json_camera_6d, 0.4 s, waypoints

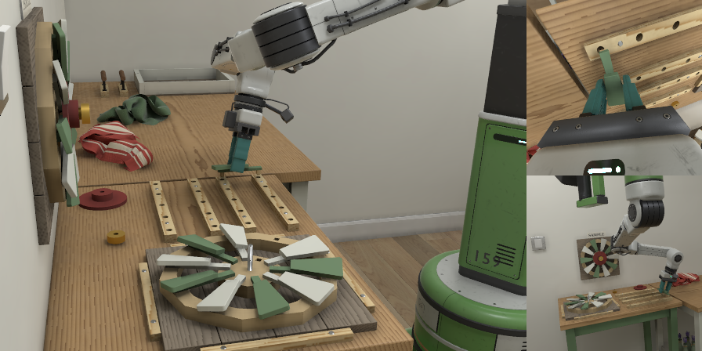R -60 -21 1362, -22 98 4, 25 9 -96, 31. Base. Camera 483, 2 -94 -33
{"arm": {"position": [-0.060, -0.021, 1.362], "rotation": [0.945, 0.199, 0.261, 0.248, 0.090, -0.965], "gripper": 0.031}, "base": [0.000, 0.000, 0.000]}

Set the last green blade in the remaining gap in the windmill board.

{"arm": {"position": [-0.049, -0.030, 1.285], "rotation": [0.937, 0.332, -0.110, -0.147, 0.090, -0.985], "gripper": 0.010}, "base": [0.000, 0.000, 0.000]}
